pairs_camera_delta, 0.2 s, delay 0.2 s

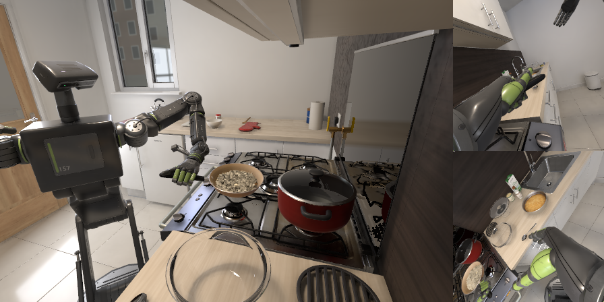R -481 -6 470, 78 29 56, 22 71 -67, 96, tips 15 -12 123, 21 106 124, 4 106 125, -13 107 122, -28 104 102. L -184 143 807, -30 91 -27, -4 27 96, 0, tips 64 -98 78, 22 -48 73, 5 -44 68, -12 -42 64, -29 -46 72. Camera 515, -3 -94 -35

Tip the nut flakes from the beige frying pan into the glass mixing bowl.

R: position x=+0 y=-1 z=+0 rotation rx=+0.0 ry=+0.0 rz=-0.1 | L: position x=-4 y=-2 z=-10 rotation rx=+0.0 ry=+1.3 rz=-2.0 thumb thumb_x=+1 thumb_y=+2 thumb_z=+2 index index_x=+0 index_y=+0 index_z=-3 middle middle_x=+0 middle_y=-1 middle_z=-4 ring ring_x=+0 ring_y=-2 ring_z=-4 little little_x=+0 little_y=+0 little_z=-1
